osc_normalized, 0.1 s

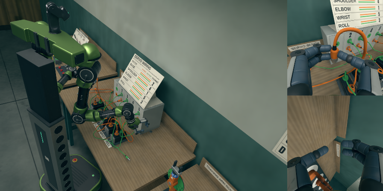R 319 -532 235, 66 -50 -57, 57 -17 81, 30, tips 0 -24 129, 12 22 130, -12 23 130. L 463 106 293, 73 -66 -17, -69 -72 -13, 11, tips 0 12 126, 12 -16 130, -12 -15 130. Base. Camera -679 -1086 1359, 69 42 -59, 59 -80 11

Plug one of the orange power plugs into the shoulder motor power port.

[0.000, 0.000, 0.000, 0.000, 0.000, 0.000, 0.53, 0.000, 0.000, 0.000, 0.000, 0.000, 0.000, 0.000, 0.000, 0.000, -0.125, -0.108, -0.030, -0.018, 0.018, -0.024, 1.00, 0.000, 0.000, 0.000, 0.000, 0.000, 0.000, 0.000, 0.000, 0.000, 0.000, 0.000, 0.000]
